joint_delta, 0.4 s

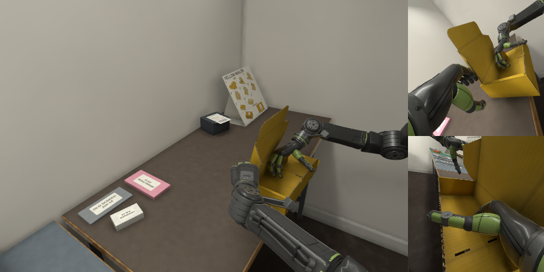R joints 19 27 -11 86 77 -66 -32, 499 -163 818, -5 48 -88, 76 59 28, 52, tips 108 6 80, 21 66 126, 4 81 125, -12 81 121, -31 58 108. L joints 54 33 -58 71 123 -46 -75, 575 61 910, 20 -52 -83, -20 81 -56, 55, tips 15 -12 124, 20 -81 126, 4 -82 125, -13 -82 122, -28 -84 109. Torso joints 424. Base. Camera 422 644 1396, 41 -79 -46, -90 -44 -4

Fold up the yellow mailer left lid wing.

R491495501492499511478501t487498516i499501499m500500500r500500500l498500500 L516454474485523496548501t500500500i502499500m500499500r500499500l500500500 B500500500
